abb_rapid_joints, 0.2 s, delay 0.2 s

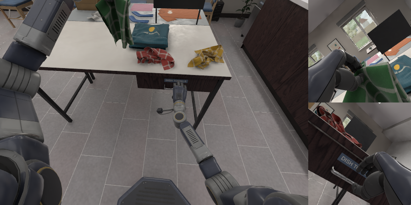R joints 2 19 -30 66 86 26 -75, 665 -74 724, 79 0 -61, 61 0 79, 30, tips 15 27 123, 21 71 125, 4 73 125, -13 73 122, -28 75 110. L joints 34 93 -57 58 52 -45 20, 774 249 1142, 64 -6 -77, -76 6 -64, 0, tips 16 -46 121, 21 -60 125, 4 -59 124, -13 -55 122, -27 -57 109. Torso joints 448. Base. Head 5 52. Camera 109 7 1302, 61 5 -79, 9 -100 0
T_ROB_R: MoveAbsJ [2.0,18.9,-30.1,66.3,85.9,26.0,-74.8], vmax, fine, tool0;
T_ROB_R: g_MoveTo 30.0;
T_ROB_R: Set_thumb [15.3,26.9,123.4];
T_ROB_R: Set_index [20.7,70.6,124.9];
T_ROB_R: Set_middle [3.7,73.2,125.0];
T_ROB_R: Set_ring [-12.7,72.8,121.8];
T_ROB_R: Set_little [-28.0,75.5,109.5];
T_ROB_L: MoveAbsJ [34.1,93.5,-56.8,58.4,51.8,-45.4,20.1], vmax, fine, tool0;
T_ROB_L: g_MoveTo 0.0;
T_ROB_L: Set_thumb [15.7,-46.0,121.0];
T_ROB_L: Set_index [21.4,-60.5,125.2];
T_ROB_L: Set_middle [4.1,-58.6,124.5];
T_ROB_L: Set_ring [-12.7,-55.3,122.0];
T_ROB_L: Set_little [-27.4,-57.2,109.5];
Set_torso [448.3];
Set_base [0.0,0.0,0.0];
Set_head [5.0,51.9];

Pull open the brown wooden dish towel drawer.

T_ROB_R: MoveAbsJ [1.4,24.7,-32.5,55.7,79.4,27.9,-63.1], vmax, fine, tool0;
T_ROB_R: g_MoveTo 16.2;
T_ROB_R: Set_thumb [15.6,31.9,122.0];
T_ROB_R: Set_index [20.7,65.9,124.4];
T_ROB_R: Set_middle [3.7,68.5,125.0];
T_ROB_R: Set_ring [-12.8,70.0,121.8];
T_ROB_R: Set_little [-27.9,72.1,109.5];
T_ROB_L: MoveAbsJ [34.2,93.5,-56.8,58.5,51.8,-45.4,20.2], vmax, fine, tool0;
T_ROB_L: Set_thumb [17.6,-56.7,116.0];
T_ROB_L: Set_index [20.0,-50.3,121.8];
T_ROB_L: Set_middle [4.4,-55.3,122.3];
T_ROB_L: Set_ring [-12.7,-55.2,122.0];
Set_base [0.1,0.0,0.0];
